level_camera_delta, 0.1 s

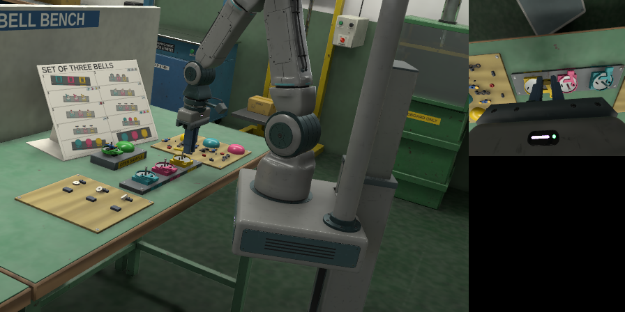R -52 518 1519, 0 100 0, -44 0 -90, 16. Base. Camera 595, 5 32 94, 99 -15 0

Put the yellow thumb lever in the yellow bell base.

R511506527501500500493 B500500500
